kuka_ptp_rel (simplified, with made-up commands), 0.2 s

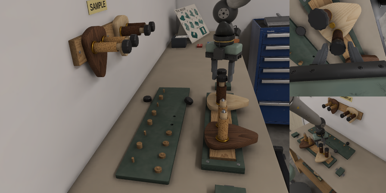R joints 30 11 17 129 -5 41 106, 400 -89 153, 0 0 -100, -91 42 0, 46. Torso joints 585. Base. Camera 430 763 482, 27 -87 -42, -96 -26 -9

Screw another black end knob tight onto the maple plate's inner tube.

PTP_REL {A1 2.54, A2 -0.03, A3 2.70, A4 0.22, A5 -1.00, A6 -0.10, A7 -23.73}
